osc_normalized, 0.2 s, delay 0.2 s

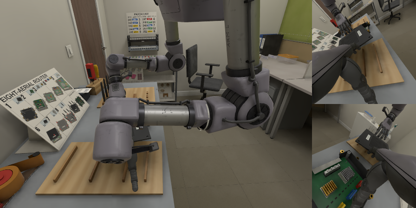R 256 -202 955, -8 0 -100, -2 100 0, 96, tips 16 -38 107, 29 133 104, 5 132 106, -19 134 101, -45 125 81. L 239 177 954, -8 -1 -100, -6 100 0, 96, tips 15 37 107, 29 -133 104, 5 -131 106, -19 -133 101, -45 -125 82. Base. Camera 218 546 1366, -15 -87 -47, -98 19 -3

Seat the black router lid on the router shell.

[0.000, 0.000, 0.000, 0.000, 0.000, 0.000, -1.00, 0.000, 0.000, 0.000, 0.000, 0.000, 0.000, 0.000, 0.006, -0.005, 0.000, 0.000, 0.000, 0.000, 0.000, 0.000, 0.000, 0.000, 0.000, 0.000, 0.000, 0.000, -1.00, 0.000, 0.000, 0.000, 0.000, 0.000, 0.000, 0.000, 0.000, 0.000, 0.000, 0.000, 0.000, 0.000, 0.000, 0.000, 0.000, -0.036, -0.029]
